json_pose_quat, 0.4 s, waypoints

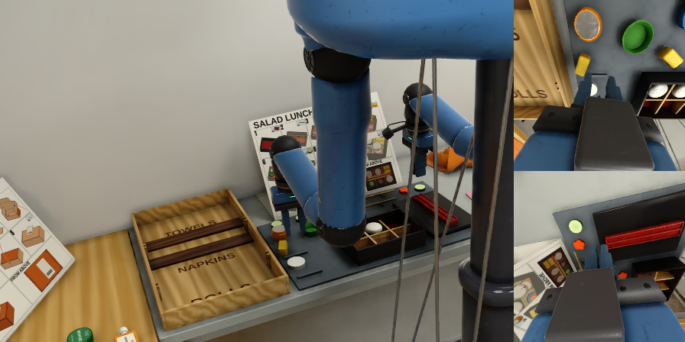R 519 -201 950, 0 0 -100, -100 1 0, 7. L 440 211 927, 0 -1 -100, -17 -99 1, 29. Base. Camera -873 639 1762, 87 -23 -43, -31 -94 -12
{"right": {"position": [0.519, -0.201, 0.950], "rotation": [0.002, 0.705, -0.709, 0.001], "gripper": 0.007}, "left": {"position": [0.440, 0.211, 0.927], "rotation": [0.005, 0.996, -0.085, 0.000], "gripper": 0.029}, "base": [0.000, 0.000, 0.000]}

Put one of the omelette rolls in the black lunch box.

{"right": {"position": [0.520, -0.201, 0.951], "rotation": [0.002, 0.707, -0.707, 0.001], "gripper": 0.009}, "left": {"position": [0.451, 0.246, 0.921], "rotation": [0.000, 0.981, -0.196, 0.001]}}
